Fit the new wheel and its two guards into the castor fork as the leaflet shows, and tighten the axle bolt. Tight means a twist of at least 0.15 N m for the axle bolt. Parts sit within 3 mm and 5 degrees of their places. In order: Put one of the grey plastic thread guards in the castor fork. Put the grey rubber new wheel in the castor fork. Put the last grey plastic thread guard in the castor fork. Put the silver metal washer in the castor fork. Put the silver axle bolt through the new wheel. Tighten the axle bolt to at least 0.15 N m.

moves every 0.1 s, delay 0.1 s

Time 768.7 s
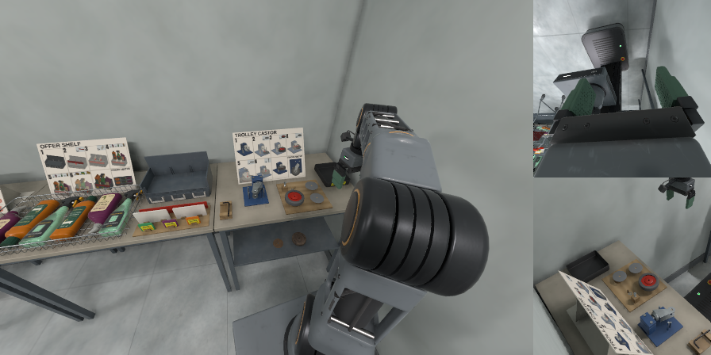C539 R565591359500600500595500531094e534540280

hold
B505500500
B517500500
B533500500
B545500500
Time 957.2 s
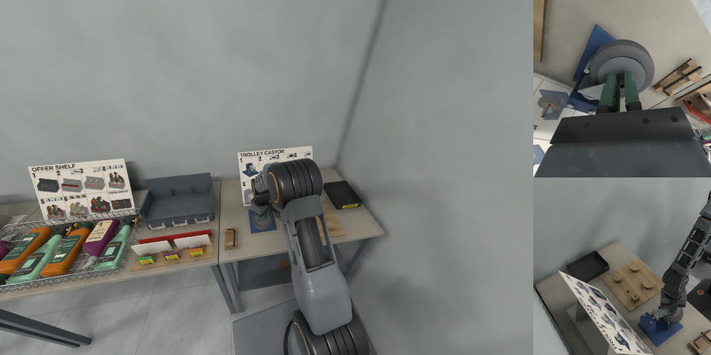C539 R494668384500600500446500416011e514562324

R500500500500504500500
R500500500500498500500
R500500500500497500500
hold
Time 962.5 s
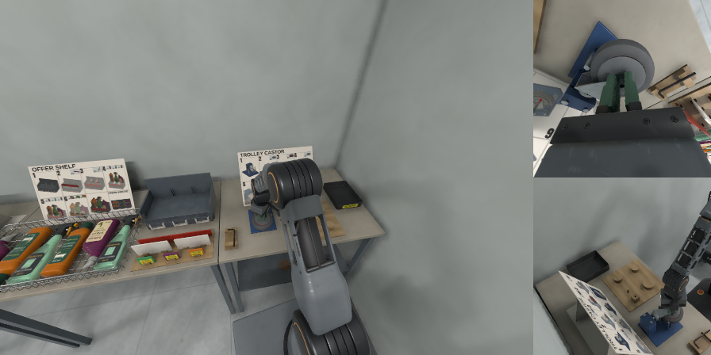C539 R493668384500600500455500411011e514562324

R501500500500505500500
R500500500500504500500
R500500500500504500500
R500500500500504500500
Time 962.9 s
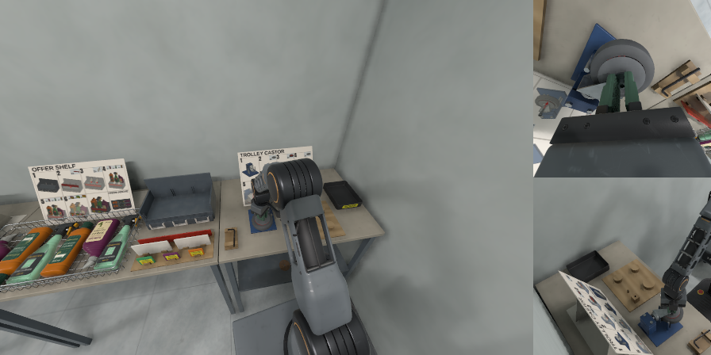C539 R494668384500600500449500414011e514562324

R500500500500504500500
R500500500500504500500
R500500500500504500500
R500500500500504500500
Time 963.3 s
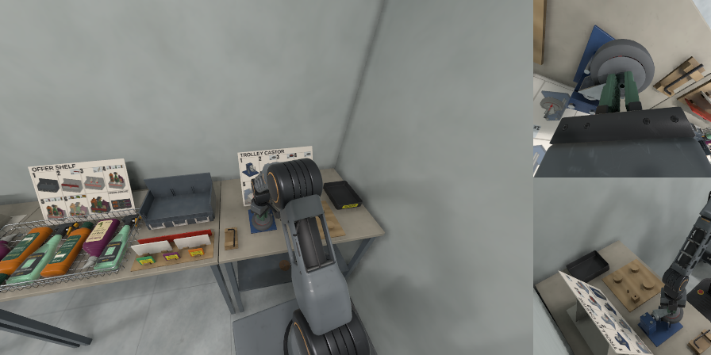C539 R494668384500600500444500417011e514562324

R500500500500504500500
R500500500500504500500
R500500500500504500500
R500500500500499500500
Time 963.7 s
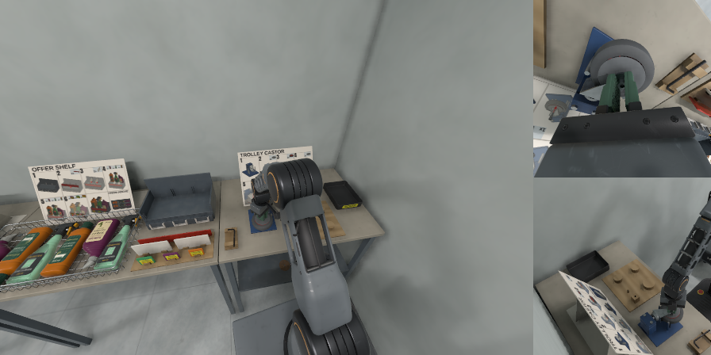C539 R494668384500600500439500421011e514562324

hold
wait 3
R500500500500500500514
R500500500500500500509
hold
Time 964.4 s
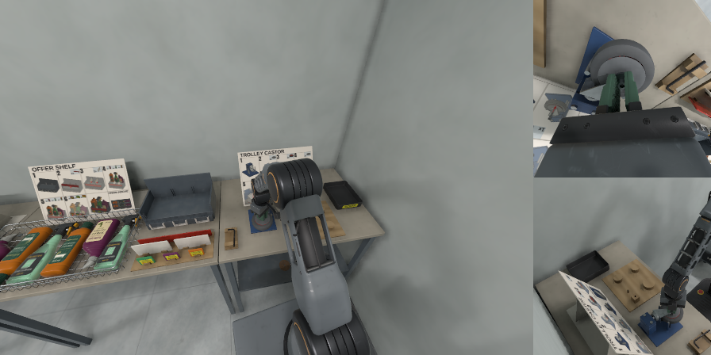C539 R494668384500600500440500420011e514562324

hold
hold
hold
hold
R500500500500500500480
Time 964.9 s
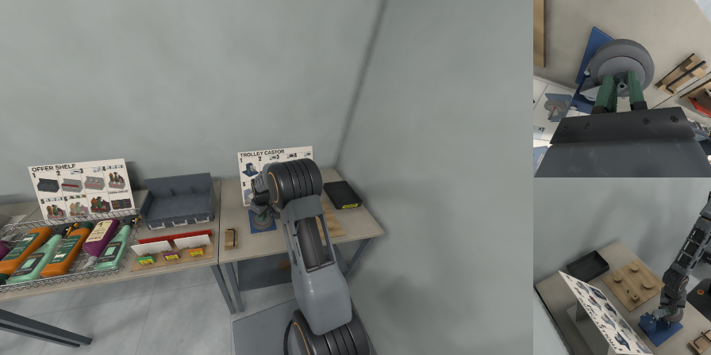C539 R493668384500600500440500420020e514562324

hold
hold
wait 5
R500500500500503500500
R500500500500506500500
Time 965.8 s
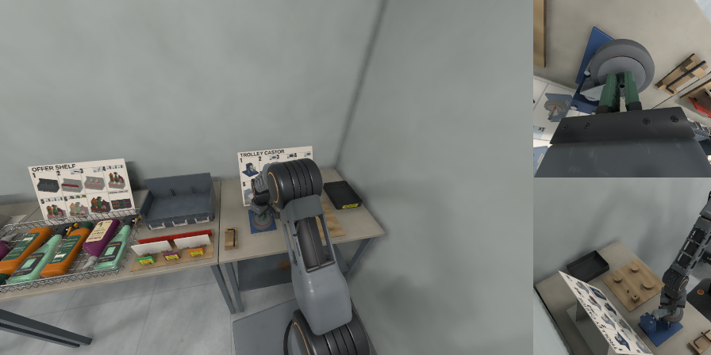C539 R493668384500600500440500420011e514562324

R500500500500507500500
R500500500500507500500
R500500500500506500500
R500500500500504500500
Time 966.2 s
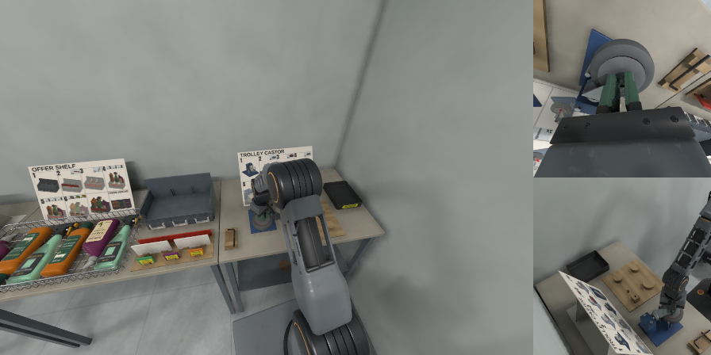C539 R493668384500600500434500425011e514562324

R500500500500503500500
R500500500500503500500
R500500500500503500500
R500500500500503500500
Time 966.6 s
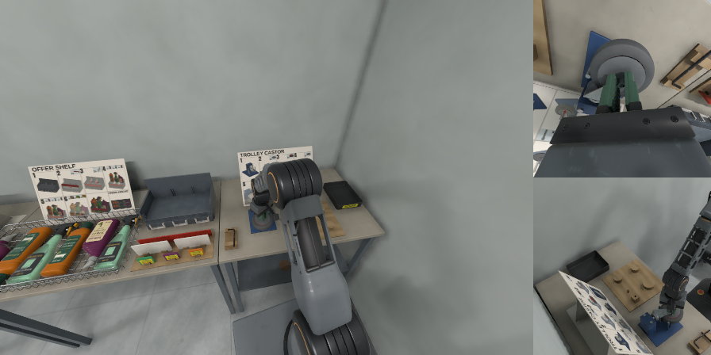C539 R493668384500600500431500428011e514562324

R500500500500503500500
R500500500500503500500
R500500500500503500500
R500500499500503500500
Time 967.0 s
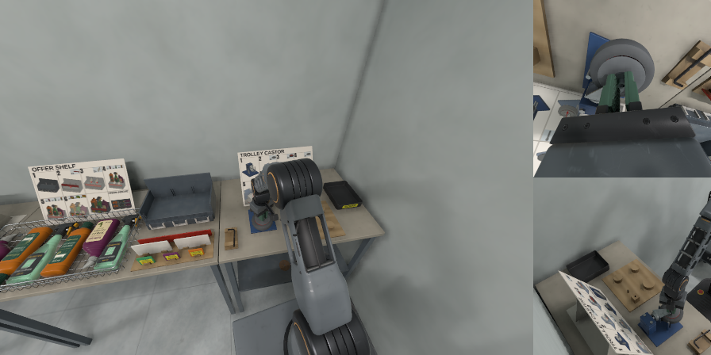C539 R493668384500600500428500431011e514562324

R500500499500503500500
R500500499500503500500
R500500499500503500500
R500500499500503500500
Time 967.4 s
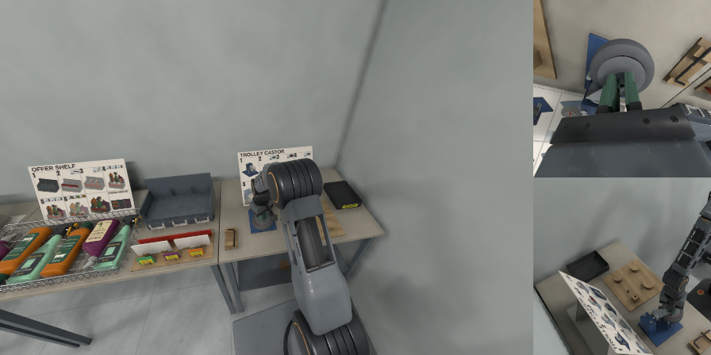C539 R493668384500600500425500433012e514562324

R500500500500503500500
R500500500500503500500
R500500500500503500500
R500500500500503500500
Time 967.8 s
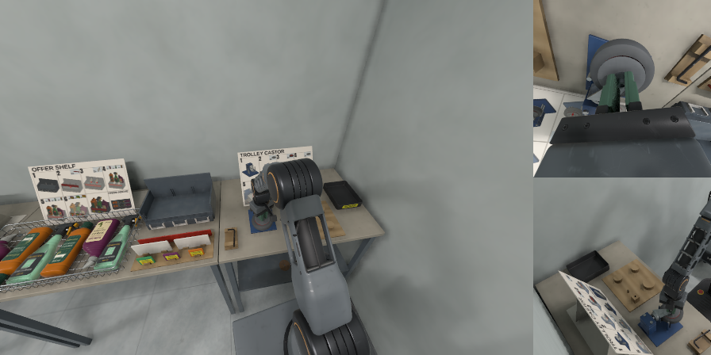C539 R493668384500600500423500436012e514562324

R500500499500503500500
R500500499500503500500
R500500500500503500500
R500500500499503500500
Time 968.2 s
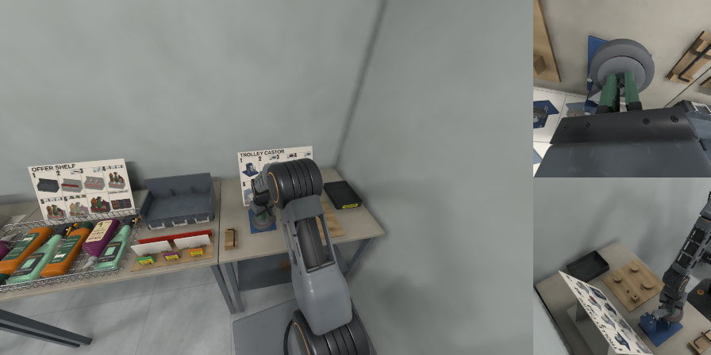C539 R493668384500600500421500439012e514562324

R500500500499503500500
R500500500500503500500
R500500500500505500500
R500500500500506500500
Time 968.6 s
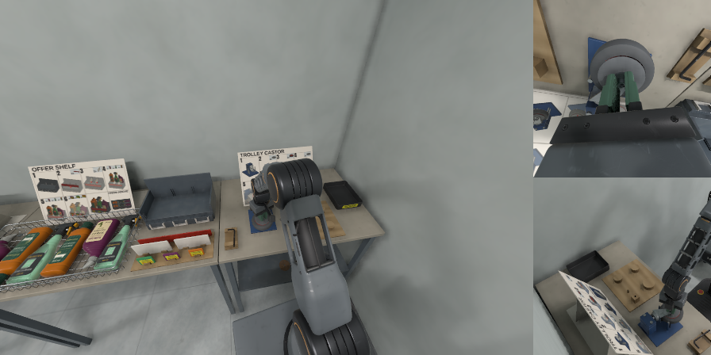C539 R493668384500600500419500441012e514562324

R500500500500505500500
hold
hold
hold
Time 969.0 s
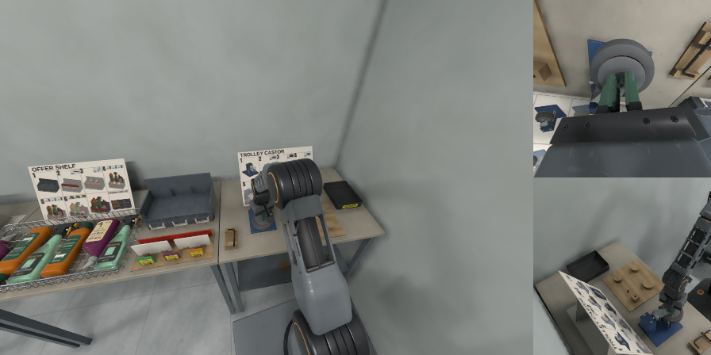C539 R494668384500600500416500446012e514562324

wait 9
R500500500500500500518
hold
hold
hold
hold
hold
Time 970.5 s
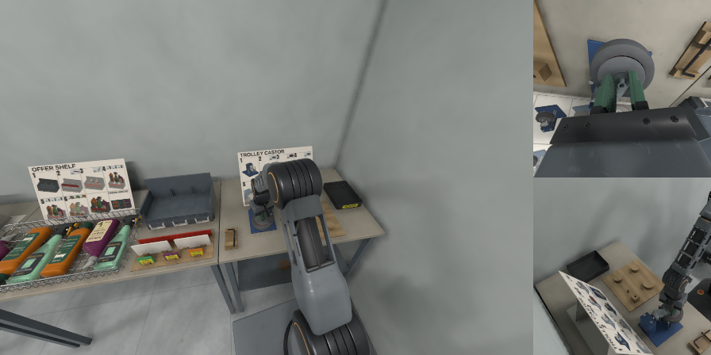C539 R493668384500600500416500446027e514562324

hold
hold
R500495499500497500540
R500491499500494500540
R500489499501492501540
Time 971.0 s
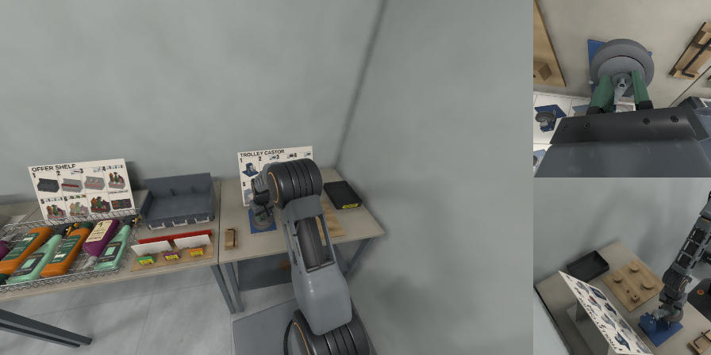C539 R494668384500600500416500445030e514562323

R499490499500491501540
R499491499500490500536
R499492499500490500500
R499493497500489500500
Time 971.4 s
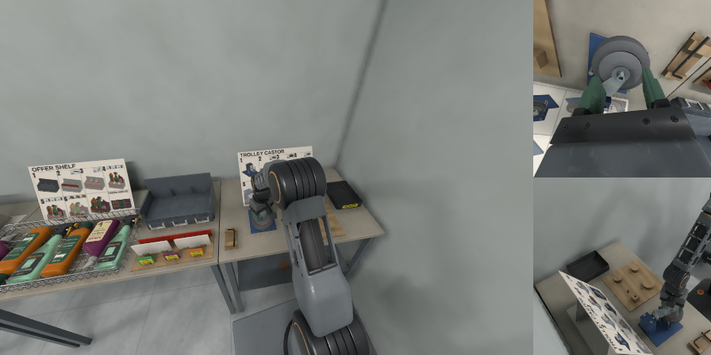C539 R493663384500600500424500434062e514560321

R499494496500488500500
R498494495500486500500
R497495494500484500500
R497495493500483500500
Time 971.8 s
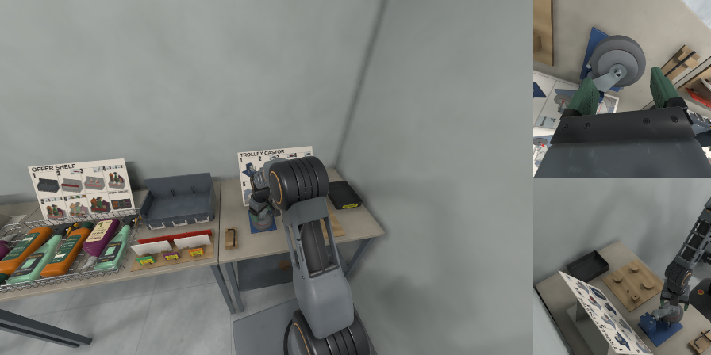C539 R493661382500600500435500424080e515558319

R497495493500483500500
R497495492500482500500
R497496491500482500500
R496496491500482500500
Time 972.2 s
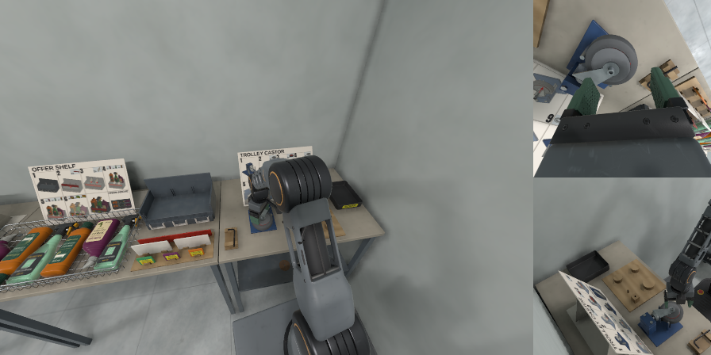C539 R492659379500600500457500410080e515556316

R497496491500482500500
R497497492500482500500
R497497493500482500500
R497498492499482500500
